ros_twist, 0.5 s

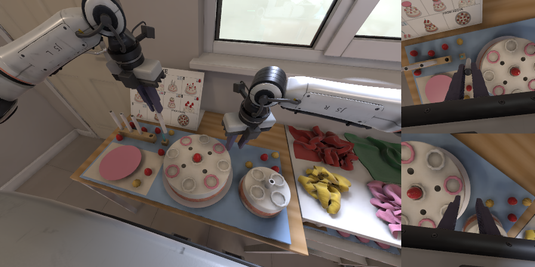R 457 -23 161, 15 8 -99, 42 -91 -1, 36. L 466 266 267, 21 -1 -98, -6 -100 0, 15. Base. Camera 146 20 554, 64 17 -75, 26 -97 0

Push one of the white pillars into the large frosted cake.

right_twist: {linear: {x: 0.091, y: -0.189, z: -0.064}, angular: {x: 0.02, y: -0.05, z: -0.12}}
right_gripper: {position: 0.036}
left_twist: {linear: {x: -0.063, y: -0.236, z: 0.005}, angular: {x: -0.01, y: -0.16, z: -0.14}}
left_gripper: {position: 0.000}
cmd_vel: {linear: {x: 0.000, y: 0.000}, angular: {z: 0.000}}
